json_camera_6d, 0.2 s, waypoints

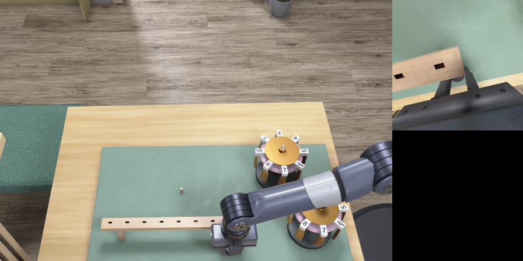R 93 318 1156, 0 60 80, 100 -4 3, 32. Base. Camera 1144, 0 -60 -80
{"arm": {"position": [0.093, 0.318, 1.156], "rotation": [-0.052, -0.795, 0.604, 0.999, -0.041, 0.031], "gripper": 0.032}, "base": [0.000, 0.000, 0.000]}

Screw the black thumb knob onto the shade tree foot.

{"arm": {"position": [0.093, 0.312, 1.148], "rotation": [-0.055, -0.799, 0.599, 0.998, -0.044, 0.033], "gripper": 0.023}, "base": [0.000, 0.001, -0.001]}
